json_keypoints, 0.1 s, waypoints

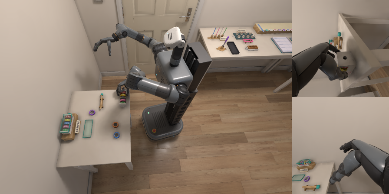R 495 -326 287, 48 64 -61, 87 -45 21, 96, tips 17 -13 122, 29 106 124, 6 107 125, -18 107 121. L 416 -64 40, 19 76 -63, -98 12 -16, 37, tips 16 -11 123, 27 -84 125, 6 -44 68, -13 -41 61. Base. Camera 439 606 1105, -16 -48 -86, -96 27 3
{"right": {"points": [437.8, -402.0, 359.7, 444.6, -299.5, 274.7, 545.3, -351.7, 299.0], "thumb": [16.8, -12.7, 121.9], "index": [29.1, 105.9, 123.5], "middle": [5.6, 107.0, 124.6], "ring": [-18.0, 106.8, 121.1]}, "left": {"points": [393.0, -155.1, 114.9, 388.1, -61.0, 35.3, 443.7, -67.7, 44.1], "thumb": [16.3, -10.6, 123.3], "index": [26.9, -83.7, 124.9], "middle": [5.6, -43.7, 68.0], "ring": [-13.3, -41.3, 60.6]}, "base": [0.0, 0.0, 0.000]}

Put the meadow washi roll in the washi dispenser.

{"right": {"points": [437.5, -401.8, 359.9, 444.4, -299.3, 274.9, 545.0, -351.5, 299.3]}, "left": {"points": [398.2, -142.5, 146.8, 390.0, -55.0, 60.1, 447.3, -59.7, 69.4], "thumb": [16.2, -9.4, 123.3], "index": [26.6, -83.2, 124.9], "middle": [5.6, -43.7, 74.0], "ring": [-13.3, -40.3, 65.6]}}
